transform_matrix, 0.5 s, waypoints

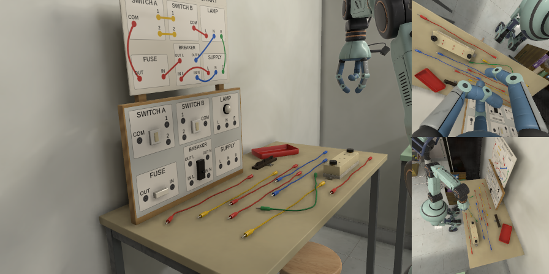R 255 -312 326, -1 2 -100, 1 100 2, 27, tips 0 28 103, 16 9 147, -16 9 147. Base. Camera -84 804 425, 65 -73 -21, -75 -66 -6
matrix: -1.000 0.011 -0.008 0.255 0.011 1.000 0.023 -0.312 0.008 0.023 -1.000 0.326; gripper: 0.027; thumb: 0.000 0.028 0.103; index: 0.016 0.009 0.147; middle: -0.016 0.009 0.147
base: 0.000 0.000 0.000

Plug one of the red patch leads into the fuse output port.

matrix: -0.840 0.541 0.031 0.318 0.534 0.817 0.217 -0.234 0.092 0.199 -0.976 0.261; gripper: 0.026; index: 0.015 0.009 0.147; middle: -0.015 0.009 0.147
